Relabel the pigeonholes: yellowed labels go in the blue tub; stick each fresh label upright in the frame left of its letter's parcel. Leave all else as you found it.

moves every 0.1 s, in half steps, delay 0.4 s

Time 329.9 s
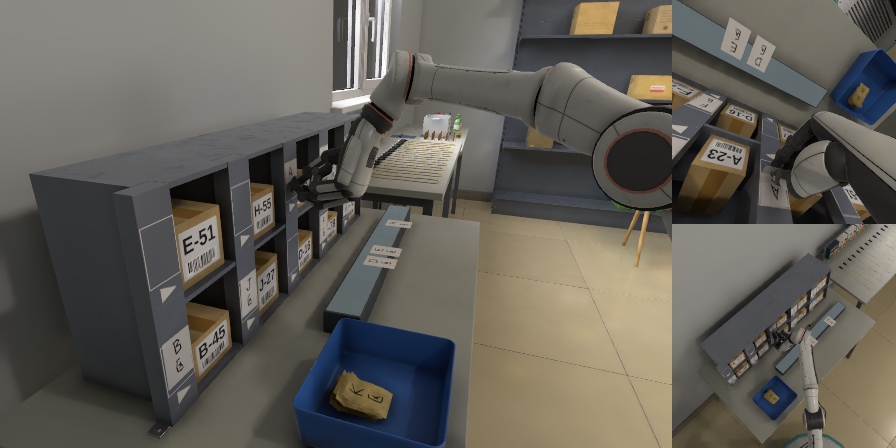C521 R484555452411534532520590460000t522556677i534573678m509573678r486557592l470556583e585518353

hold
hold
R495498498
hold
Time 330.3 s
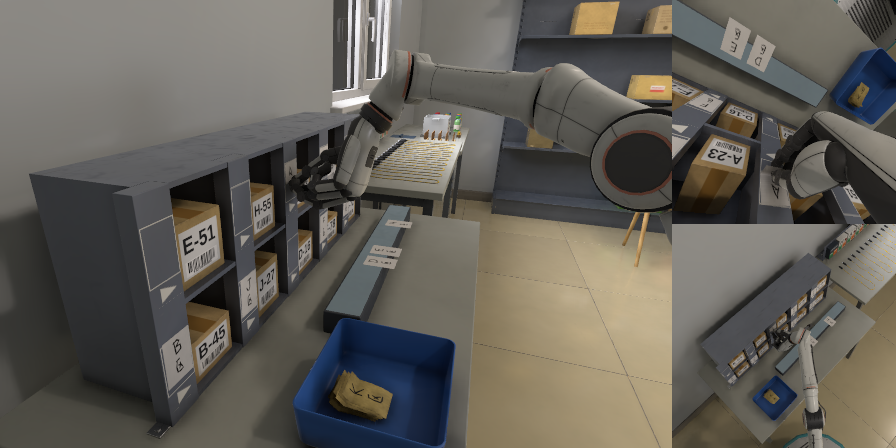C521 R483555452412534532520589460000t523555677i534573678m509573678r486557592l470556583e584518353

R492500497t499500500
R488502499t500499500m500501500
R488504497t500498500i500501500m500502500
Rt500496500i500502500m500503500
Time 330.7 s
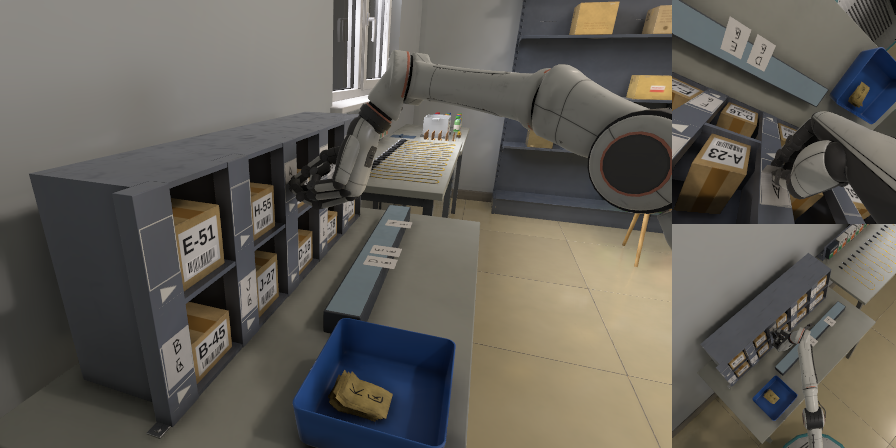C521 R483555452412534532520590460000t523556677i534573678m509573678r486557592l470556583e584519353

R489508496t500495501i500503500m500503500
R491510495t499491501i501511501m500507500
R492510493t499483501i499512499m500512500r500500501l500500501
R494510492t498476501i499519500m500515500r500500502
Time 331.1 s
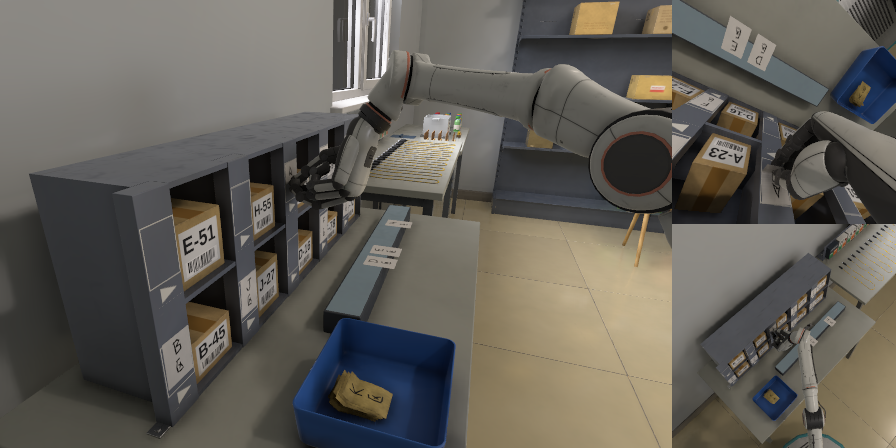C521 R483555453412533533519590460000t523556676i534574678m509575678r486557592l470556583e584519353

R495508494t497476501i499511500l500500501
R496504495t496477501l500500501
R496500497t496479502
R496500497t496480503i500499500
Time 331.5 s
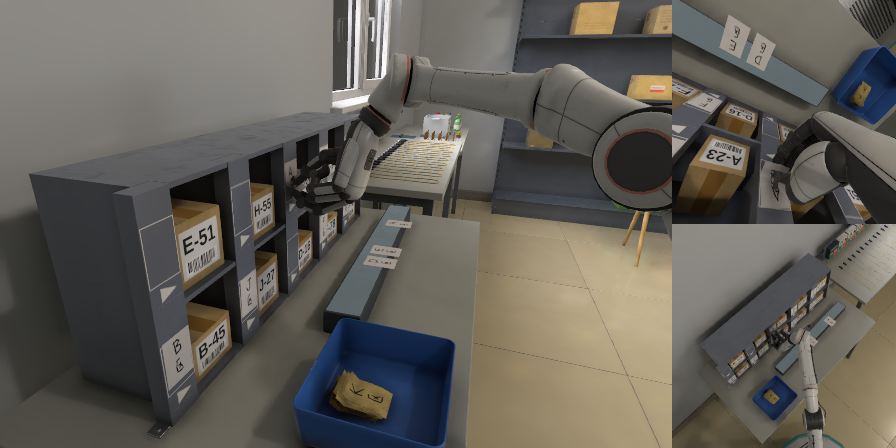C521 R483557452412533533519590460018t524549675i533588678m509588678r486557593l470556584e585517352

R497500495
R496498495
Rt497486503
Rt496487503
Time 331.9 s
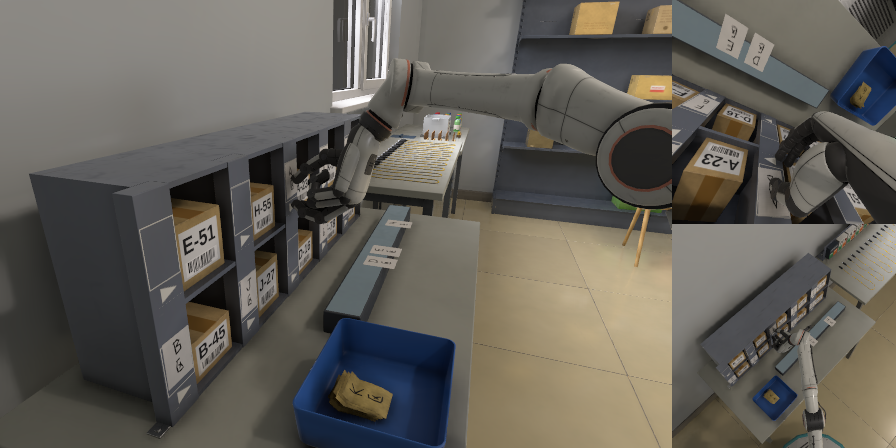C521 R483559451412534532519589460034t522538674i533593678m509593678r486557594l470556584e585517351

hold
Rt496488502
R493494499t497488502
R501490497
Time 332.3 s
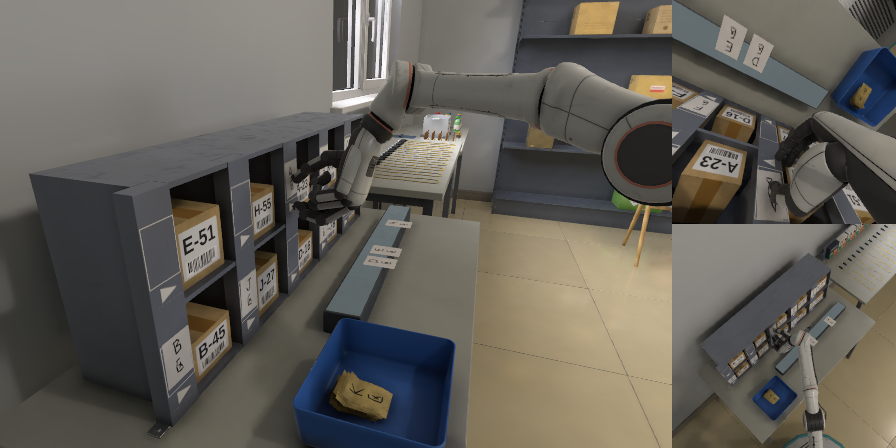C521 R484559451412533532519590460036t522536676i533593678m509593678r486557594l470556584e586516351

R509488496t497488502
R496492497t497491501
R484504503t498497500
R497526512t499499500
R512548521t501500500
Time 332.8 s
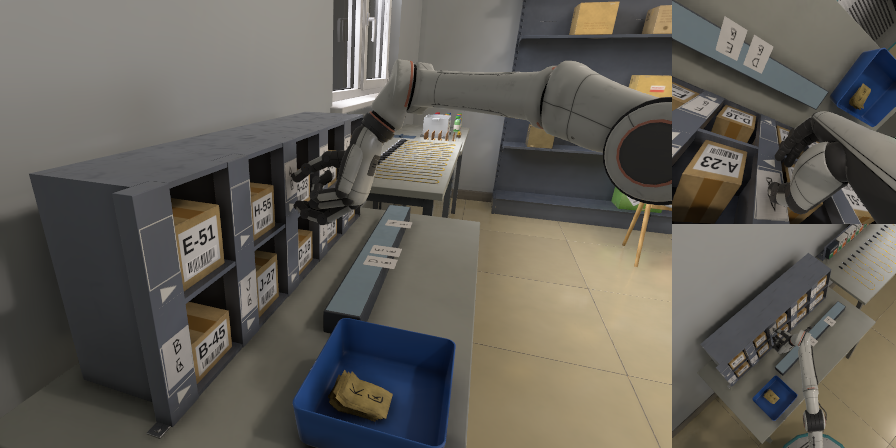C521 R485558451411533532519590460042t520529678i533593678m509593678r486557594l470556584e586515350

R501540521t504505500
R486508507t503507500
R485494478t503506500
R492502460t503504500
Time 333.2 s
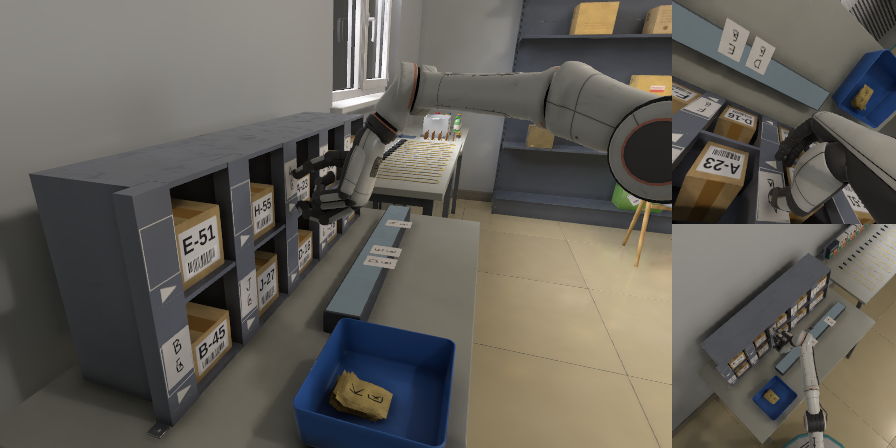C521 R486563453411533532519590461043t518528678i533593678m509593678r486557594l470556584e586516352

R488500475
R485496496t500502499
R494500483t499502499
R497502461
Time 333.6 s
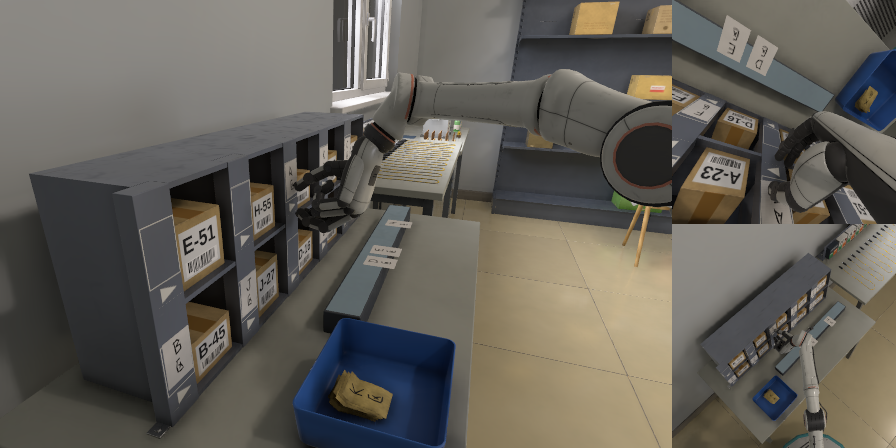C521 R484565451411533532519590460034t521537677i533593678m509593678r486557594l470556584e586515350

R492496475
R487490502
R500474504
R513456494500498500500t501497501
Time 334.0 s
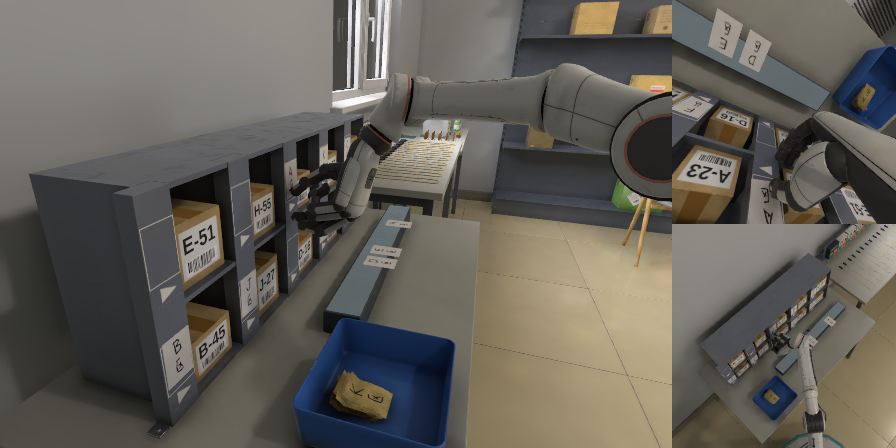C521 R483565446411533532519590460031t521540676i533593678m509593678r486557594l470556584e587512347

R503462496
R489490505
R502506514
R527502520
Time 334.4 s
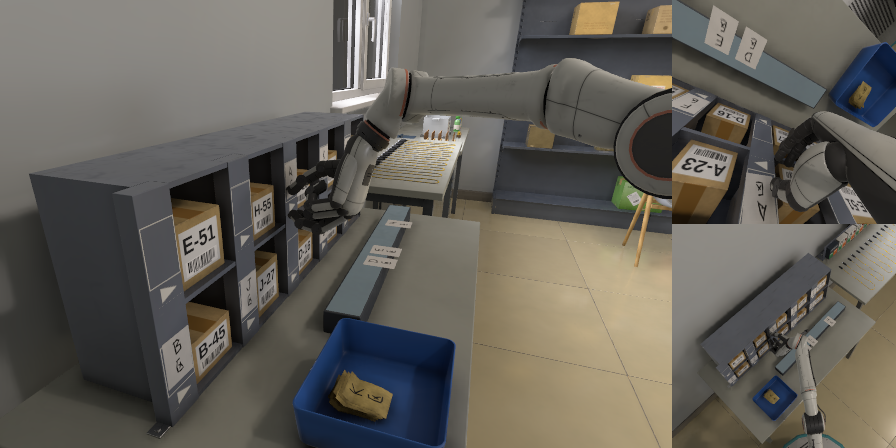C521 R483559446411533532520590461031t521541676i533593678m509593678r486557594l470556584e587512347

R532500534
R521498539
R498498528
R481494511
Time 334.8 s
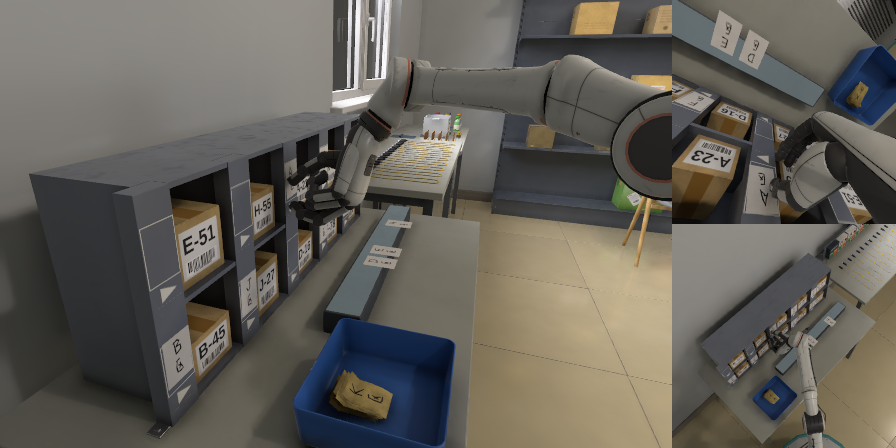C521 R484558449411534532520590461031t521540676i533593678m509593678r486557594l470556584e586514349

R494470496
R511454490
R502466495
R487490500
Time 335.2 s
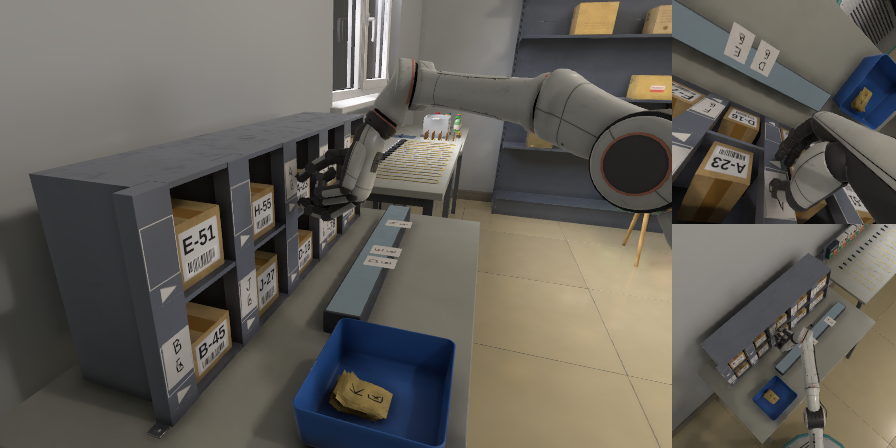C521 R485558455411534531520590460029t522542676i533593678m509593678r486557594l470556584e585520355

R489504481
R501502462
R494498474
R485496496
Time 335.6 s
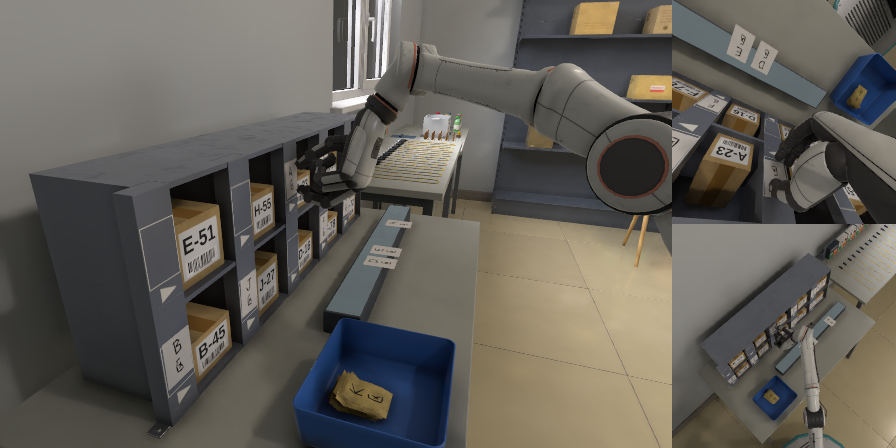C521 R485552454411534532520590460030t522542676i533593678m509593678r486557594l470556584e584521356

R490500483
R501500462
R493498472
R487496500
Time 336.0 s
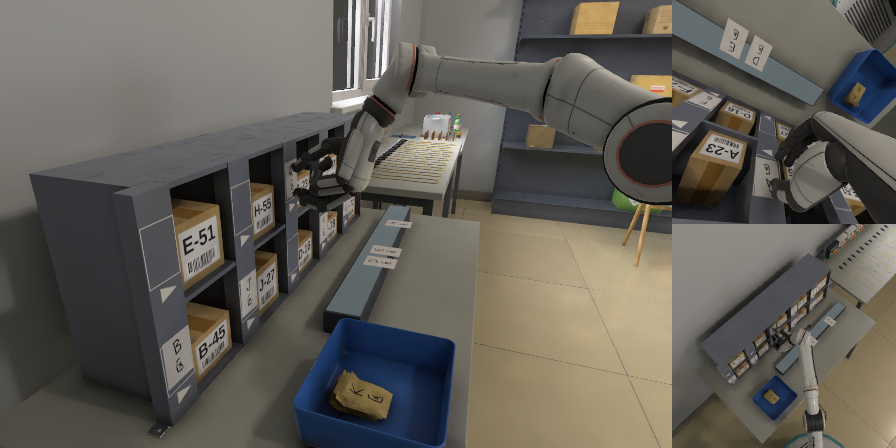C521 R483552450411534532520590461030t521542676i533593678m509593678r486557594l470556584e585517352

R504498503
R526492490t501500501i500496500m500498500
R540484487t500504500i500494499m500495500
R545482492i500494500
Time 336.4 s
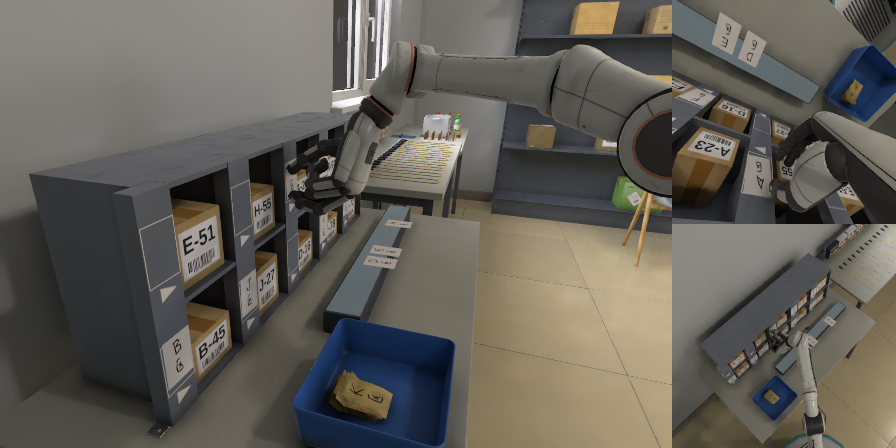C521 R482552446411533532520590461029t521542676i533593678m509593678r486557594l470556584e585514348

R553504508503498496500t500504500i500496500m500495500
R562528523504494494500t500503500m500496500
R575546537505492493500t500499500m501500500
R581554543509490491500t500499500i500499500m501500500r500500499l501500499
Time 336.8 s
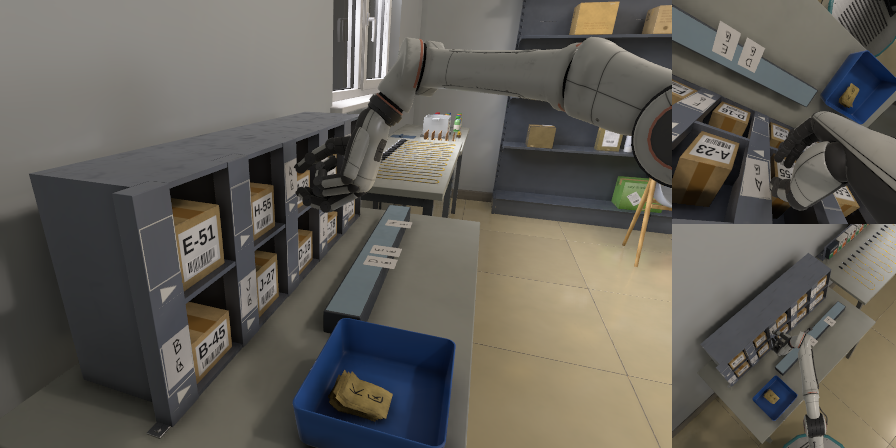C521 R489550445411533532519590461023t521544676i533587678m509589678r486557594l470556584e590509345

R583556544510490489500t500501500m500499500r499500500l501500500
R582556545508492489500t500501500m499499500
R581554543509492491500r500501499l500500499
R583556544508490489500t500501500
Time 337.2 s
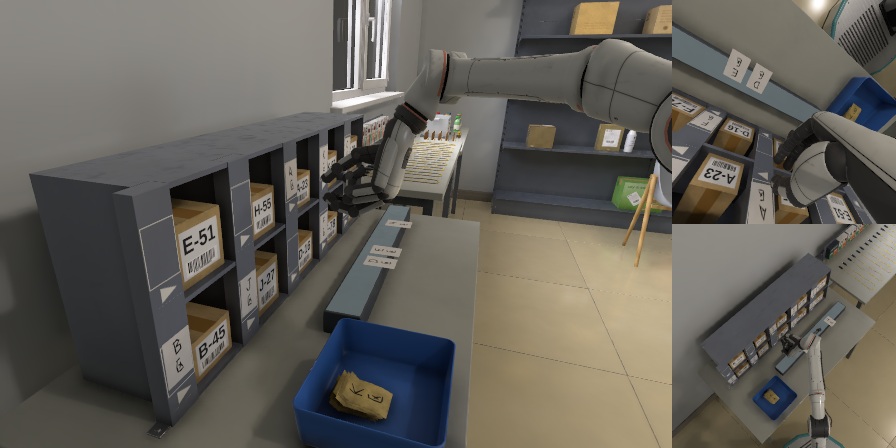C521 R504559452411536528526591467020t521545676i533585678m510587678r486557593l470556584e595509347

R583556544508490489500
R582556545508492489500r500500499
R580554546511492490500r500500501l500500501
R578552542511492490500t500501500
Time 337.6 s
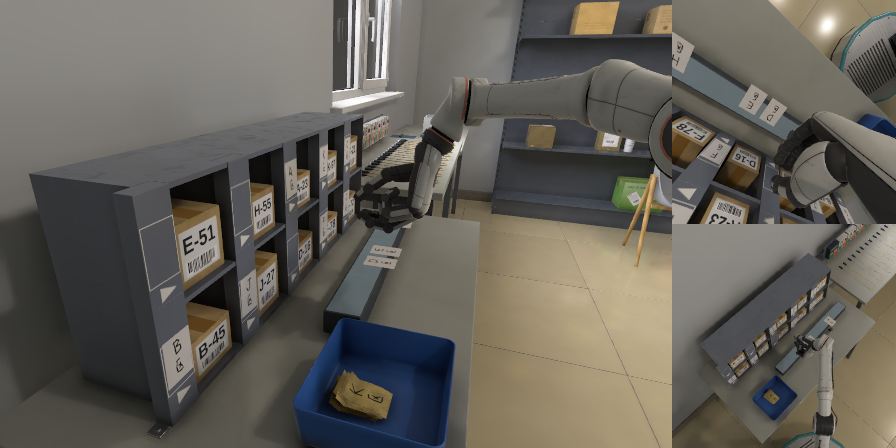C521 R522572463412540524535590475017t521546676i533585678m509586678r486557592l470556583e599512353

R575550540509494491500r500500502
R566542535507494492500
R547532524505496493500
R529520515505498496500
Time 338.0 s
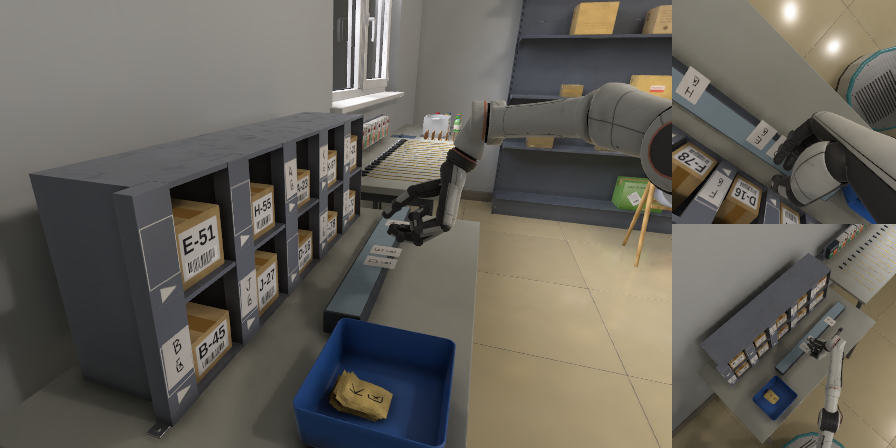C521 R539585473413545520542589484016t521547676i533585678m509586678r486557593l470556584e603518360

R514506506
R505500502
R502498499
R501498497
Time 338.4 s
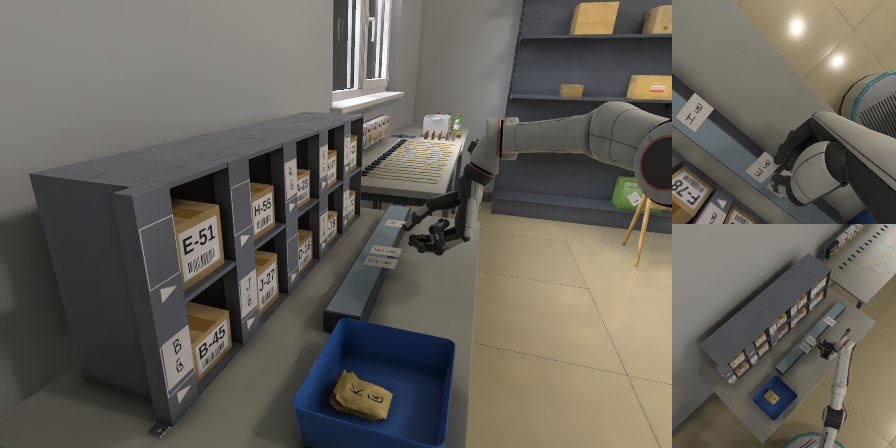C521 R550593479414548518547588490016t522548676i533585678m509586678r486557594l469556584e606522365

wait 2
R497516499
R496536500499500498500
R493548499
R489544501
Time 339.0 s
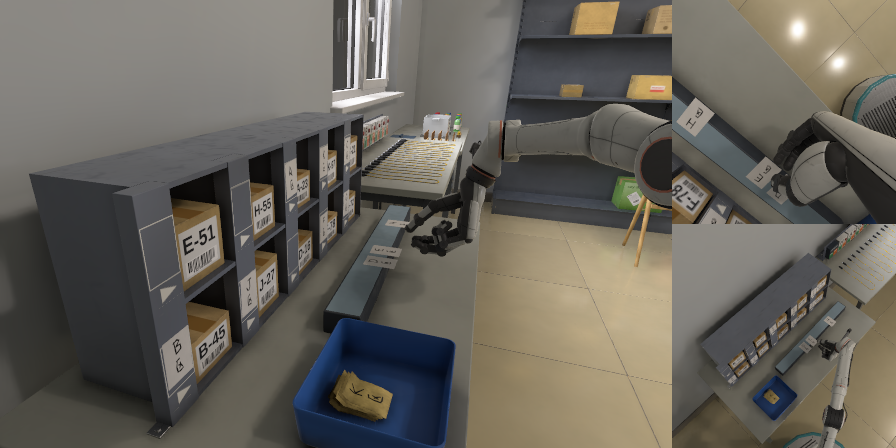C521 R551593480414548518547588490016t522548676i533585678m509586678r486557594l469556584e606522365

R484536503
R478522506t500502500i500497500m500498500
R476508505502502499500t500504500i500495500m500495500
R478504504i500495500
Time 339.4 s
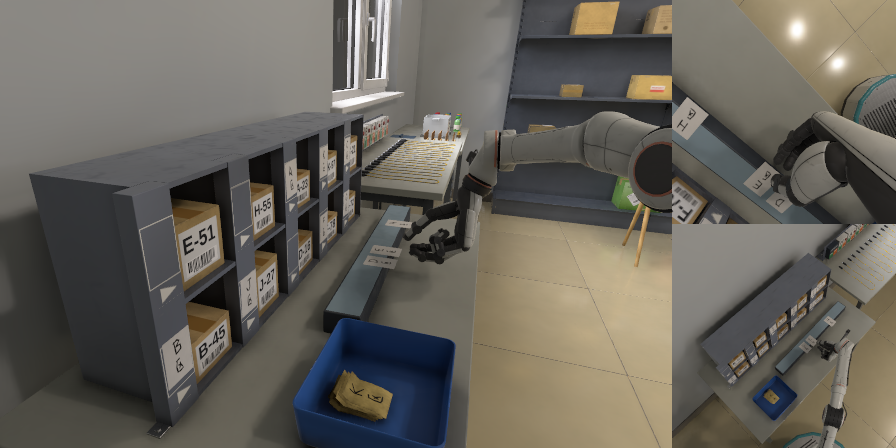C521 R550602480414549518548587490016t522548676i533584678m509586678r486557594l469556584e605525367

R486498502t500504500i500494500m500495500
Rt500503500i500494500m500495500
Rt500503500i500494500m500495500
Rt500504500m500495500
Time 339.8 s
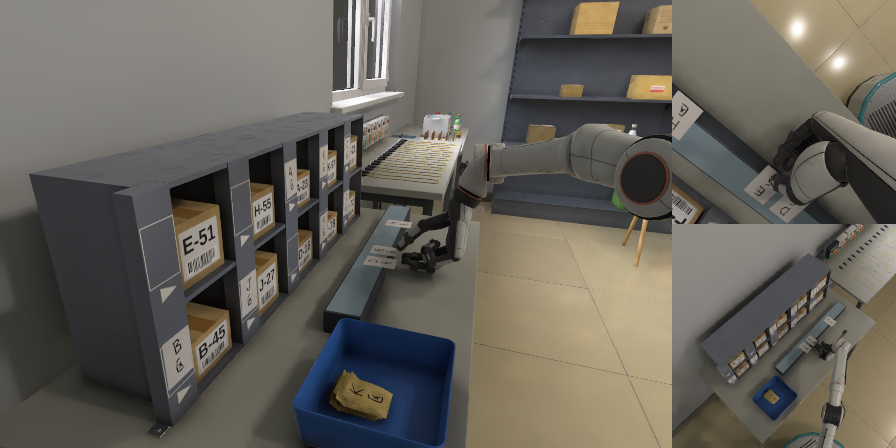C521 R545607482415549519548587490010t522551676i533581678m509582678r486557594l469556584e603528369

R501496497t499500500i500498499m501500500
R501494497r500500499
R499490498r500500498l501500499
R497486499t500501500
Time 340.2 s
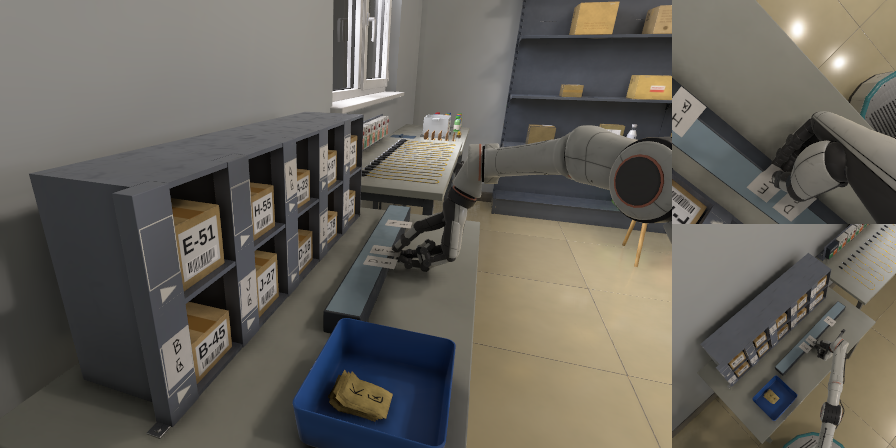C521 R544607482415549519548587490000t522554677i534574679m509576678r486557594l469556584e603528369

R496480500m499500500r500500498
R496476500l500500499
R496472500
R496466497
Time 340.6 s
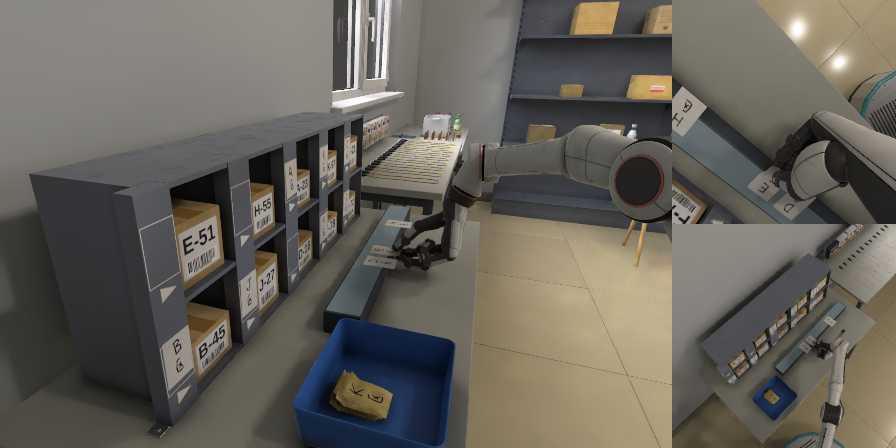C521 R544606482415549519548587490000t521554677i534573678m510577678r486557593l470556584e602528369

R493456495
R489448487t500499500
R477452462500500504500
R462456436502500508500
